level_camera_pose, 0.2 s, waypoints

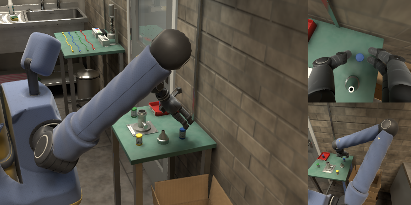R 138 818 1501, 49 82 29, 54 -3 -84, 46, tips 0 -35 176, 15 33 178, -15 34 178. Camera 1789, 0 43 90, 100 -1 0
R535704625549582529554497416046t500500500i500500500m500500500

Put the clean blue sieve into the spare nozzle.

R535707625549583528553497416046m500501500
